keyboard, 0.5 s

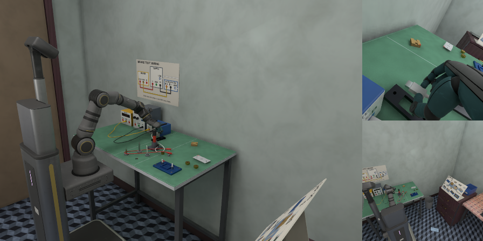R -134 601 1609, 23 94 26, 74 0 -67, 5, tips 15 26 90, 15 50 92, 6 38 53. Base. Camera 649, 1 30 95, 100 -2 0

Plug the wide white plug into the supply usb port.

> a45 w31 x5 thumb 0 -2 1 index 0 1 0
